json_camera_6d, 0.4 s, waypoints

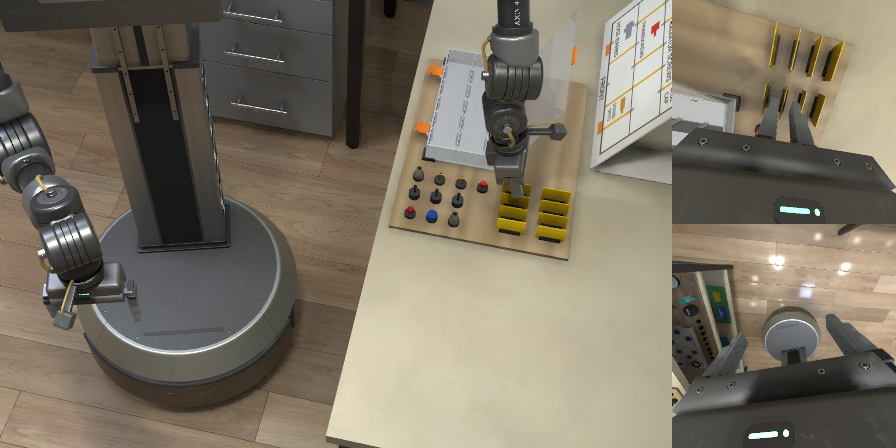R -382 147 1600, -1 57 82, -100 6 -5, 110. L 340 -70 1856, 25 60 76, -22 80 -55, 16. Base. Camera 1554, 1 -57 -82
{"right": {"position": [-0.382, 0.147, 1.600], "rotation": [0.081, 0.819, -0.569, -0.997, 0.063, -0.051], "gripper": 0.110}, "left": {"position": [0.340, -0.070, 1.856], "rotation": [0.942, 0.030, -0.334, -0.222, 0.802, -0.555], "gripper": 0.016}, "base": [0.000, 0.000, 0.000]}

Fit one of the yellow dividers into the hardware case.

{"right": {"position": [-0.383, 0.146, 1.600], "rotation": [0.081, 0.818, -0.569, -0.997, 0.063, -0.050], "gripper": 0.110}, "left": {"position": [0.335, -0.050, 1.882], "rotation": [0.940, 0.023, -0.340, -0.222, 0.798, -0.561], "gripper": 0.016}, "base": [0.000, 0.000, 0.000]}
